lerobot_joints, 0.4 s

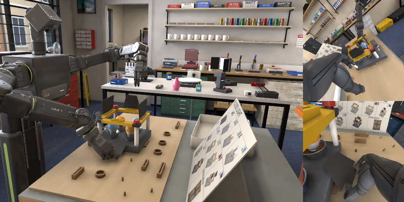R joints 94 58 -121 118 41 -43 119, 499 -178 18, 2 52 -86, 90 -37 -21, 33, tips 13 8 92, 13 71 92, 5 36 62, -8 34 55, -18 33 50. L joints 111 59 -98 100 124 -68 -37, 493 196 250, 0 0 -100, -26 97 0, 60, tips 13 -3 105, 20 -76 106, 5 -75 105, -9 -34 55, -18 -33 49. Torso joints 737. Base. Camera 860 -964 476, -23 94 -26, 97 25 3
{"right_j1.pos": 93.6, "right_j2.pos": 58.5, "right_j3.pos": -120.8, "right_j4.pos": 118.0, "right_j5.pos": 41.4, "right_j6.pos": -42.8, "right_j7.pos": 119.0, "right_grip.pos": 41, "right_thumb_x.pos": 12.9, "right_thumb_y.pos": 7.7, "right_thumb_z.pos": 92.0, "right_index_x.pos": 12.8, "right_index_y.pos": 70.6, "right_index_z.pos": 91.9, "right_middle_x.pos": 5.2, "right_middle_y.pos": 36.4, "right_middle_z.pos": 62.3, "right_ring_x.pos": -8.2, "right_ring_y.pos": 34.0, "right_ring_z.pos": 55.3, "right_little_x.pos": -17.8, "right_little_y.pos": 33.1, "right_little_z.pos": 50.1, "left_j1.pos": 111.1, "left_j2.pos": 59.3, "left_j3.pos": -97.8, "left_j4.pos": 99.9, "left_j5.pos": 123.7, "left_j6.pos": -67.8, "left_j7.pos": -36.9, "left_grip.pos": 74, "left_thumb_x.pos": 12.8, "left_thumb_y.pos": -3.0, "left_thumb_z.pos": 104.7, "left_index_x.pos": 20.1, "left_index_y.pos": -75.8, "left_index_z.pos": 105.6, "left_middle_x.pos": 5.1, "left_middle_y.pos": -75.3, "left_middle_z.pos": 105.1, "left_ring_x.pos": -8.7, "left_ring_y.pos": -33.6, "left_ring_z.pos": 55.4, "left_little_x.pos": -18.2, "left_little_y.pos": -33.0, "left_little_z.pos": 49.4, "t1.pos": 737.3, "forward.pos": 0.0, "left.pos": 0.0, "turn_left.pos": 0.0}

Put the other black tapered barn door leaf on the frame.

{"right_j1.pos": 93.1, "right_j2.pos": 58.1, "right_j3.pos": -120.7, "right_j4.pos": 117.7, "right_j5.pos": 41.2, "right_j6.pos": -42.8, "right_j7.pos": 119.3, "right_grip.pos": 33, "right_thumb_x.pos": 12.9, "right_thumb_y.pos": 12.7, "right_thumb_z.pos": 90.0, "right_index_x.pos": 12.9, "right_index_y.pos": 64.4, "right_index_z.pos": 91.4, "right_middle_x.pos": 5.3, "right_middle_y.pos": 36.4, "right_middle_z.pos": 62.4, "right_ring_x.pos": -8.2, "right_ring_y.pos": 34.4, "right_ring_z.pos": 55.3, "right_little_x.pos": -17.1, "right_little_y.pos": 33.1, "right_little_z.pos": 49.4, "left_j1.pos": 111.1, "left_j2.pos": 59.2, "left_j3.pos": -97.8, "left_j4.pos": 99.8, "left_j5.pos": 123.7, "left_j6.pos": -67.8, "left_j7.pos": -36.9, "left_grip.pos": 75, "left_thumb_x.pos": 12.7, "left_thumb_y.pos": -2.5, "left_thumb_z.pos": 104.7, "left_index_x.pos": 20.0, "left_index_y.pos": -76.0, "left_index_z.pos": 105.6, "left_middle_x.pos": 5.0, "left_middle_y.pos": -75.5, "left_middle_z.pos": 105.1, "left_ring_x.pos": -8.7, "left_ring_y.pos": -33.6, "left_ring_z.pos": 55.4, "left_little_x.pos": -18.3, "left_little_y.pos": -33.1, "left_little_z.pos": 48.9, "t1.pos": 737.1, "forward.pos": 0.0, "left.pos": -0.1, "turn_left.pos": 0.0}
